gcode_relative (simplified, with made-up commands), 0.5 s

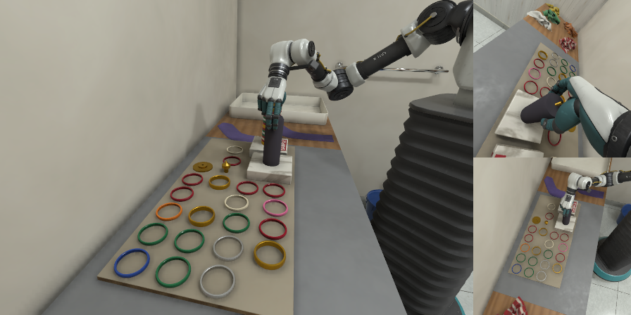R 483 -365 193, 0 0 -100, 80 60 0, 50, tips 15 13 124, 24 78 125, 6 78 125, -10 40 61, -21 39 55. Base. Camera 982 186 438, -49 -75 -45, -84 54 2

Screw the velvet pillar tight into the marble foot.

G91 G1 X-0.3 Y-0.7 Z0.1 A0.1 B0.2 C-29.8 S35.6
M100 (thumb) -0.6 -9.9 4.1
M100 (index) 0.2 6.0 2.1
M100 (middle) -0.4 5.9 2.3
M100 (ring) 0.1 0.8 -3.0
M100 (little) -0.4 1.4 -3.0
